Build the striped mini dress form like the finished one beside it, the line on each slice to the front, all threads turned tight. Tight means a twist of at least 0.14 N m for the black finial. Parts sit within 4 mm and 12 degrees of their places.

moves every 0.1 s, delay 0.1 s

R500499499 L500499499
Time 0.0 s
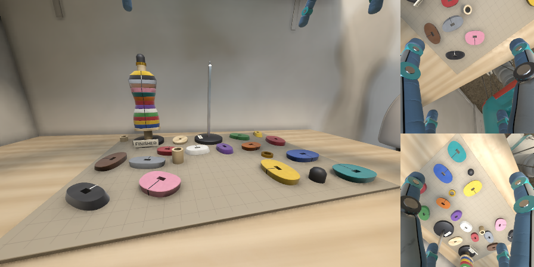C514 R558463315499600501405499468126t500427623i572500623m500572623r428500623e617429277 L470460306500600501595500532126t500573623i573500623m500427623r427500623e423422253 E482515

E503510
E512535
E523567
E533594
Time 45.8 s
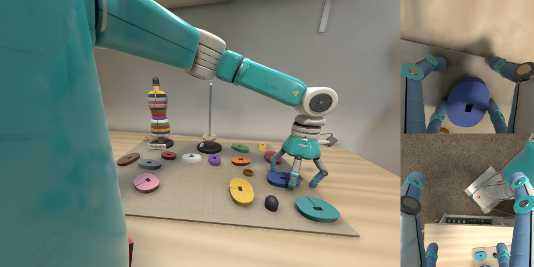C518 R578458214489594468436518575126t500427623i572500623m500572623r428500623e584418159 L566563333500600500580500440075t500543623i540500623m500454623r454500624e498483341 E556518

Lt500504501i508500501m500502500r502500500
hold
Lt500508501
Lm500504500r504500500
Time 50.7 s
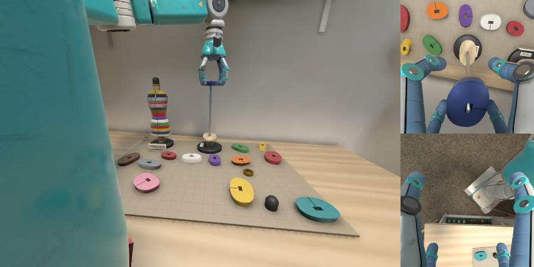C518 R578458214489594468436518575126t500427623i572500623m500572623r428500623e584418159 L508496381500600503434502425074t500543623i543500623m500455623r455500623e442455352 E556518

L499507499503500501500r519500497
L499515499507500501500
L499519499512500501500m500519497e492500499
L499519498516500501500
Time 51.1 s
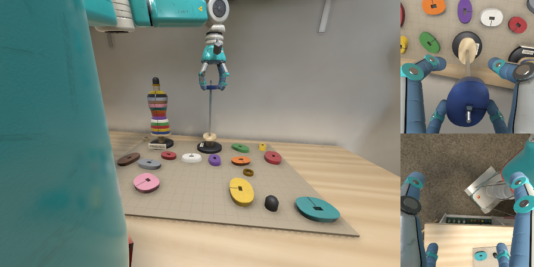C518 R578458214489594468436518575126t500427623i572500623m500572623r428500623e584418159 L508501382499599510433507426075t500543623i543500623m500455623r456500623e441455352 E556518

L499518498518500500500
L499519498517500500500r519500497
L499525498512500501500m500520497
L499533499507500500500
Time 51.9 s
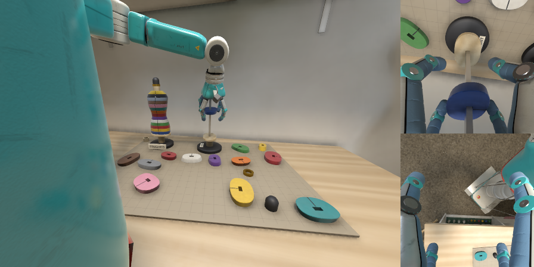C518 R578458214489594468436518575126t500427623i572500623m500572623r428500623e584418159 L508528382498593538433527431074t500543623i543500623m500455623r456500623e439461353 E556518

L499542499497500500500e510514504
L499540499497500500500e509511503
L499532499497500499500r521500497e509513503
L499523499m500521496e505511502
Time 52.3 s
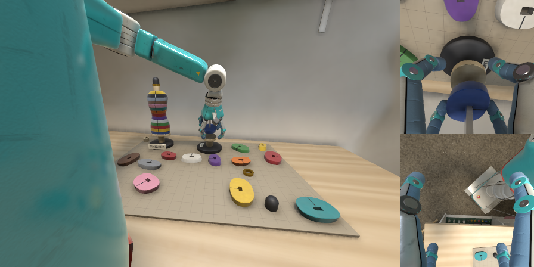C518 R578458214489594468436518575126t500427623i572500623m500572623r428500623e584418159 L508546382498594534432524430074t500543623i543500623m500456623r455500623e443467355 E556518

L499511499
hold
L499499499m500522496r521500496
hold
Lt500505500i505500500m500518497r517500497
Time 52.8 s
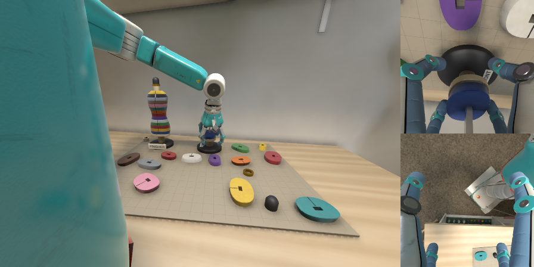C518 R578458214489594468436518575126t500427623i572500623m500572623r428500623e584418159 L508551382498594533433524430074t500543623i543500623m500456623r456500623e444470356 E556518

Lt500513500i513500500m500509500r508500500
Lt500513500i513500500m500505501r504500501
Lm500503501r502500501
Lm500501501r501500501
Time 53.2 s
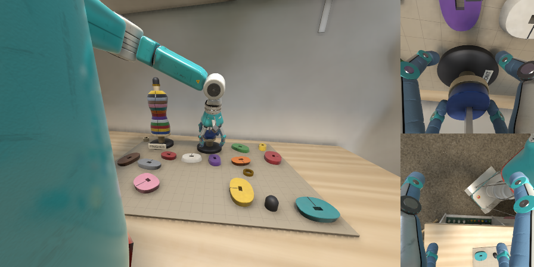C518 R578458214489594468436518575126t500427623i572500623m500572623r428500623e584418159 L508551382498594533433523430087t500555623i555500623m500454624r454500624e444470356 E556518

Lm500499501r499500501
Lm500498500r497500500
Lm500497500r495500500
Lm500495500r492500499
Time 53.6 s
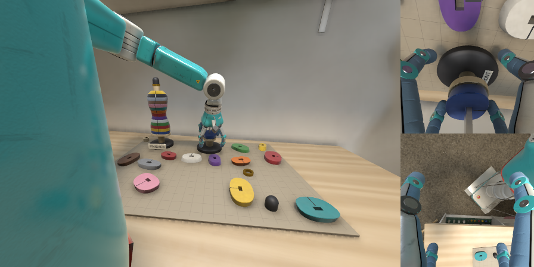C518 R578458214489594468436518575126t500427623i572500623m500572623r428500623e584418159 L508551382498594533433523430092t500557623i557500623m500452624r452500624e444470356 E556518

Lm500494499r492500499
Lm500494499r494500499
Lm500495499
hold
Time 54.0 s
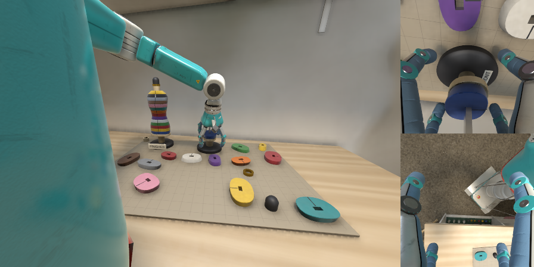C518 R578458214489594468436518575126t500427623i572500623m500572623r428500623e584418159 L508551382498594533433523430099t500557623i557500623m500445624r444500623e444470356 E556518

hold
L500497498
L500488491
L500481482
L502483465499500500500
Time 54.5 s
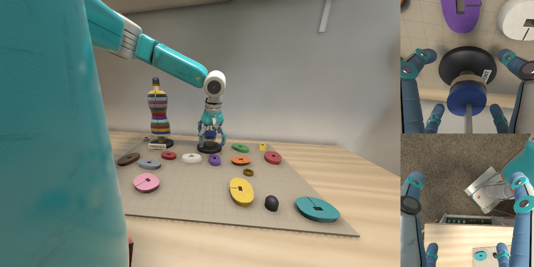C518 R578458214489594468436518575126t500427623i572500623m500572623r428500623e584418159 L508548379498594533433523430100t500557623i557500623m500443623r444500623e443469355 E556518

L505490450497500500500
L510497444493500500500
L513502443491500500500
L514505443490500500500
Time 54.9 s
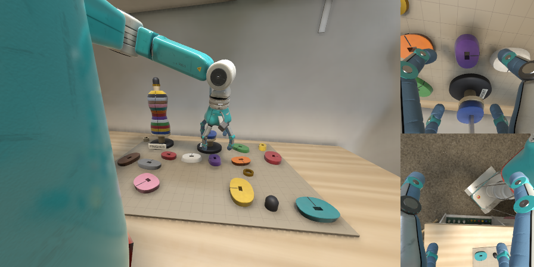C518 R578458214489594468436518575126t500427623i572500623m500572623r428500623e584418160 L512545358499596526433519428100t500557623i557500623m500443623r443500623e445467355 E556518

L514506444489500500500e526505501
L513507444489500500500
L514508445490500499500
L514509447491500499500
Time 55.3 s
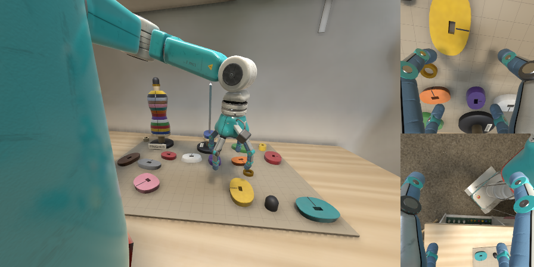C518 R578458214489594468436518575126t500427623i572500623m500572623r428500623e584418160 L519548332499599511433508426100t500557623i557500623m500443623r443500623e456470356 E556518

L513509452493500500500
L510507462495501500500
L507505473496501500500
L503502486
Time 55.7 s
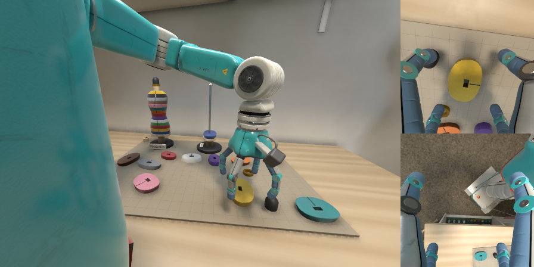C518 R578458214489594468436518575126t500427623i572500623m500572623r428500623e584418160 L524552313500600502432501427100t500557623i557500623m500443623r443500623e469476355 E556518

L500500496
hold
hold
hold
L500510501500499499500
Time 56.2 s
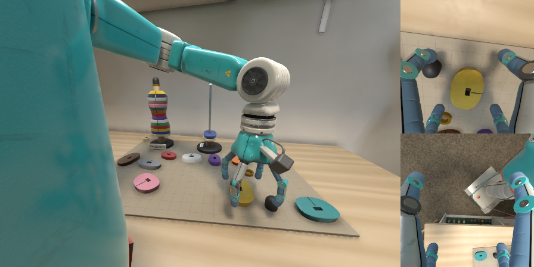C518 R578458214489594468436518575126t500427623i572500623m500572623r428500623e584418159 L525553311500600500432500427100t500557623i557500623m500443623r443500623e471478354 E556518

L500521502
L500523501
L500519500500500500500e504508499
L500510500e503504499
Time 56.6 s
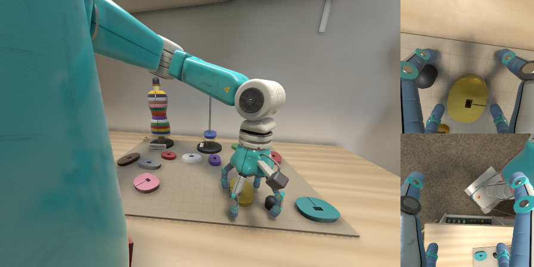C518 R578458214489594468436518575126t500427623i572500623m500572623r428500623e584418159 L525563312500600500433500426100t500557623i557500623m500443623r443500623e472483354 E556518

L500502500
hold
hold
Lt500494500i496500500m500504500r504500500
Lt500488500i488500500m500512500r511500500
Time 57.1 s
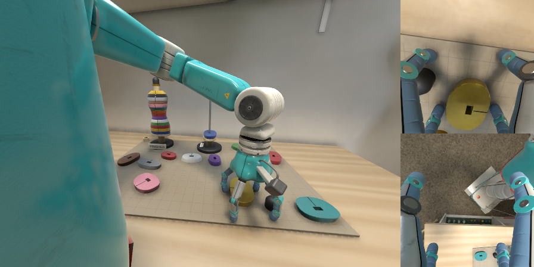C518 R578458214489594468436518575126t500427623i572500623m500572623r428500623e584418159 L525563312500600500433500426100t500557623i557500623m500443623r443500623e472483354 E556518

Lt500494500i494500500m500507500r506500500
Lt500491500i486500500m500516500r515500500
Lt500485498i477500497m500524497r523500497
Lt500483497i476500496m500526496r525500496
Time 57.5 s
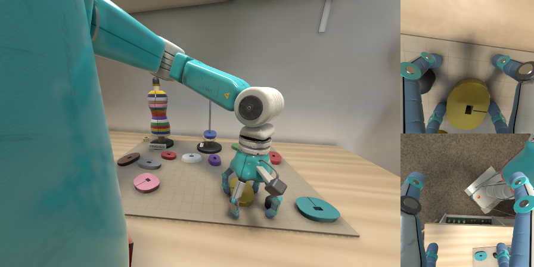C518 R578458214489594468436518575126t500427623i572500623m500572623r428500623e584418159 L525563312500600500433500426084t500547623i548500623m500450623r451500623e472483354 E556518

Lt500489498i484500497
Lt500510502i514500502m500502500r501500500
Lt500513502m500503500
hold
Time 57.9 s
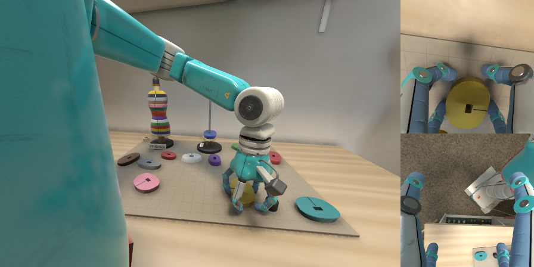C518 R578458214489594468436518575126t500427623i572500623m500572623r428500623e584418159 L525563312500600500433500426068t500535622i529500621m500453623r454500623e472483354 E556518

Lm500504500r504500500
Li504500500m500505500
L500497500r505500500
L499487500i501500500m500506500r506500500
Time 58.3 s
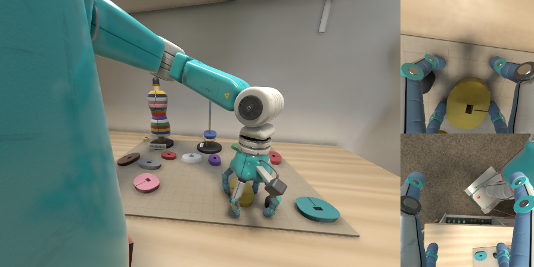C518 R578458214489594468436518575126t500427623i572500623m500572623r428500623e584418159 L525563312500600500433500426079t500545623i545500623m500452623r452500623e472483354 E556518

L499476501m500507500
L498467508r507500499
L497460516m500507500r508500499
L495454523m500508500
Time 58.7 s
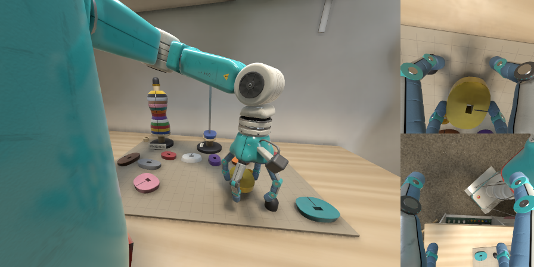C518 R578458214489594468436518575126t500427623i572500623m500572623r428500623e584418160 L524552314500600500433500426079t500545623i545500623m500452623r452500623e470478355 E556518

L494449527r508500500
L494448529r508500500
L494449529m500509499r509500499
L493449531m500510499e476475496
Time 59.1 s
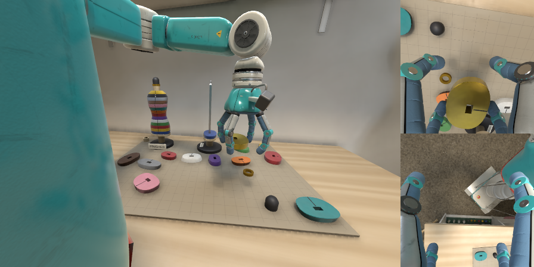C518 R578458214489594468436518575126t500427623i572500623m500572623r428500623e584418159 L522528328500600500433500426079t500545623i545500623m500452623r453500623e455463355 E556518

L493450532r510500499
L493451533500499500500m500511499
L492453535
L492454538m500511499r511500500
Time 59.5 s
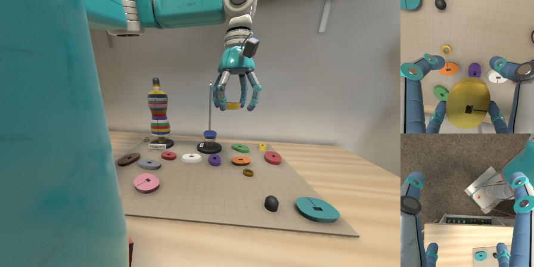C518 R578458214489594468436518575126t500427623i572500623m500572623r428500623e584418160 L519509341500600500434500425079t500545623i545500623m500453623r453500623e448457353 E556518

L492457540m500512499
L491461543
L490465547r512500499
L489474551501499500500m500513499
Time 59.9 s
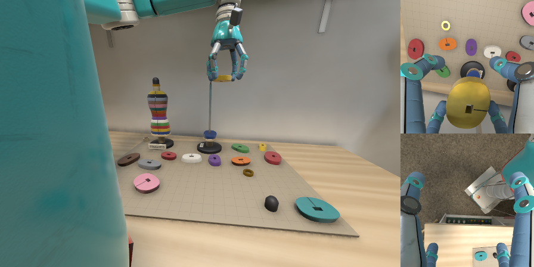C518 R578458214489594468436518575126t500427623i572500623m500572623r428500623e584418159 L514490362500600499434499425079t500545623i545500623m500453623r453500623e444453352 E556518

L489483553r513500499e505497499
L489493553e508499500
L490501550m500514499
L492506540r513500499
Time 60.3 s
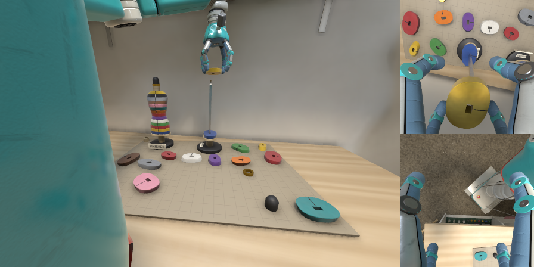C518 R578458214489594468436518575126t500427623i572500623m500572623r428500623e584418159 L510486382500600499434500425079t500545623i545500623m500453623r453500623e446452352 E556518

L494506528501499500500r514500499
L496503514m500515499
Lm500515498
Lr515500498
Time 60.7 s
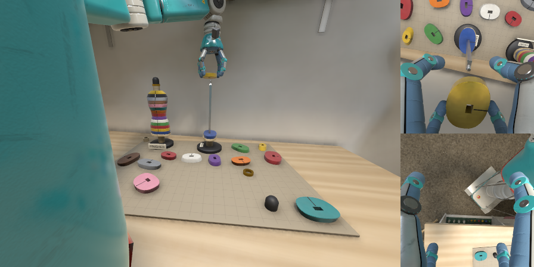C518 R578458214489594468436518575126t500427623i572500623m500572623r428500623e584418159 L507488393500600500435500424078t500545623i545500623m500453623r453500623e450454353 E556518

hold
Lm500516498
Lr516500498
L500500494
L501502484501501500500
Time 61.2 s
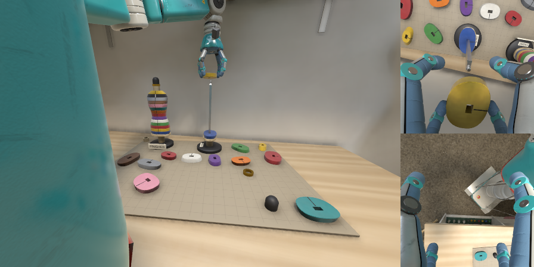C518 R578458214489594468436518575126t500427623i572500623m500572623r428500623e584418159 L508488392500600500435500424078t500545623i545500623m500453623r453500623e450454353 E556518

L501502477m500517498
L500502477r517500498
L500502482
L500501488500501499500
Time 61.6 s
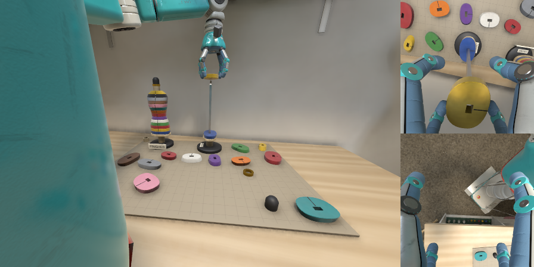C518 R578458214489594468436518575126t500427623i572500623m500572623r428500623e584418160 L508490384500600501434501425078t500545623i545500623m500453623r453500623e446454352 E556518

L500504494m500518498
L499509497500500500500r518500497
L499512499
L499512500m500518497
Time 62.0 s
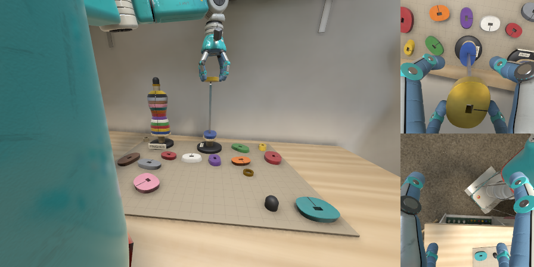C518 R578458214489594468436518575126t500427623i572500623m500572623r428500623e584418159 L509493381500600501434501425078t500545623i545500623m500453623r453500623e443454352 E556518

L499508500m500519497r518500497
L499503499
Lr519500497
hold
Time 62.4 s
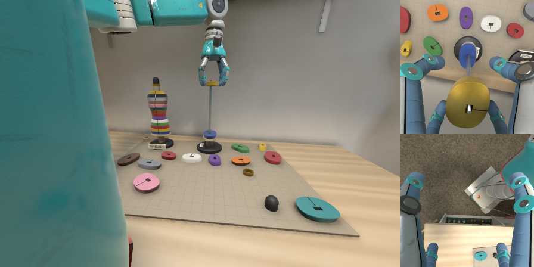C518 R578458214489594468436518575126t500427623i572500623m500572623r428500623e584418159 L508497381500600501434501425078t500545623i545500623m500453623r454500623e443456353 E556518

Lm500520497
L500503500502500500500
L500511499504500500500
L499516498508500500500r520500497
L499518498513500501500m500521497
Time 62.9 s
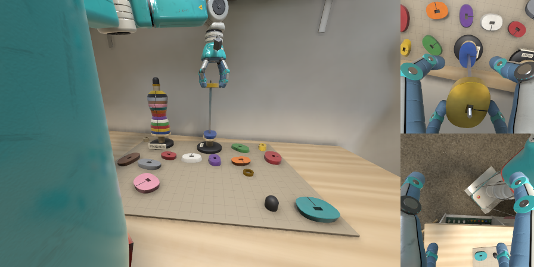C518 R578458214489594468436518575126t500427623i572500623m500572623r428500623e584418159 L509499381500600504434503425078t500545623i545500623m500453623r454500623e442456353 E556518

L499518498516500501500
L499517499517500501500
L499520499516500500500m500521496
L499525499512500500500r521500497
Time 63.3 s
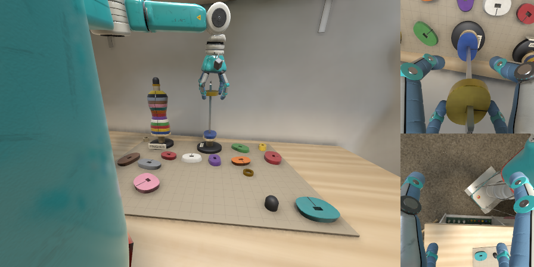C518 R578458214489594468436518575126t500427623i572500623m500572623r428500623e584418160 L508507381498596527433519428078t500545623i545500623m500454623r454500623e438457352 E556518

L499532499506500500500m500522496e501504501
L499538499501500500500e505509503
L500540499498500500500e505512504
L499541499496500500500
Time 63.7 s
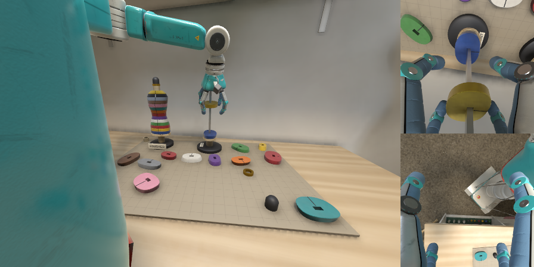C518 R578458214489594468436518575126t500427623i572500623m500572623r428500623e584418160 L508521382498593537433527430078t500545623i545500623m500454623r454500623e438460353 E556518

L499540499
L499540499497500499500m500522496r522500496
L499535499497500499500
L499526499498500500500m500523496
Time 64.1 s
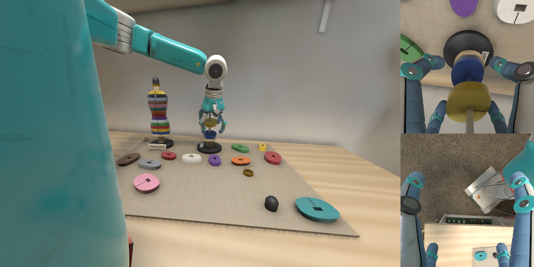C518 R578458214489594468436518575126t500427623i572500623m500572623r428500623e584418159 L509540381499594533433524429078t500545623i545500623m500454623r454500623e441467355 E556518

L499515499
L499505499r523500496
hold
hold
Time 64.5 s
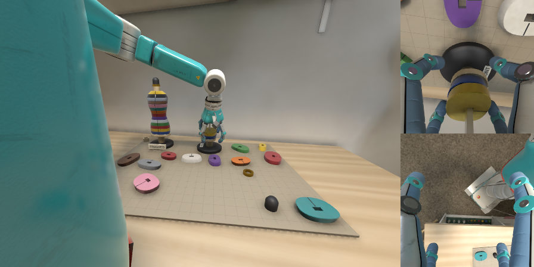C518 R578458214489594468436518575126t500427623i572500623m500572623r428500623e584418159 L508548381499595532433523429078t500545623i545500623m500454623r454500623e442470356 E556518

Lm500524496
hold
hold
Lr524500496
hold
hold
Lm500525496
hold
hold
Lr525500496
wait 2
Lm500526496
Lt500505500i505500500m500521498r520500498
Lt500513500i513500500m500512501r511500501
Lm500510501r509500501
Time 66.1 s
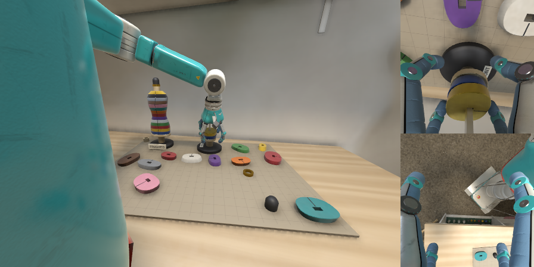C518 R578458214489594468436518575126t500427623i572500623m500572623r428500623e584418160 L509548381499595532433523429081t500548623i548500624m500454623r454500623e443470356 E556518

Lm500508501r507500501
L499500500499499500500m500506501r505500501
Lm500504501r504500501
Lm500502501r502500501
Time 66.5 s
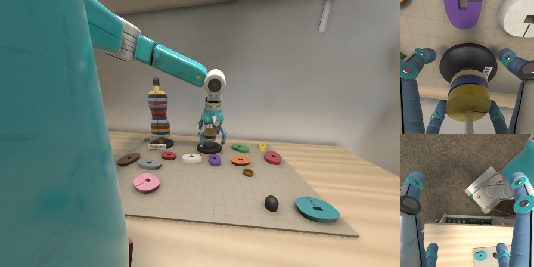C518 R578458214489594468436518575126t500427623i572500623m500572623r428500623e584418159 L509548381499595531434522429092t500558623i558500623m500452625r452500625e443470356 E556518

Lm500499500r500500501
L499498501m500498499r498500500
Lm500496499r496500499
Lm500495499r493500499
Lm500495499r492500498
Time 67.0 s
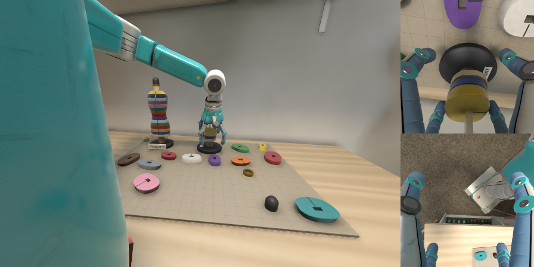C518 R578458214489594468436518575126t500427623i572500623m500572623r428500623e584418159 L508548381498595531434522428095t500558623i558500623m500449624r450500625e443470355 E556518

Lm500495499
Lm500495499r496500499
hold
hold
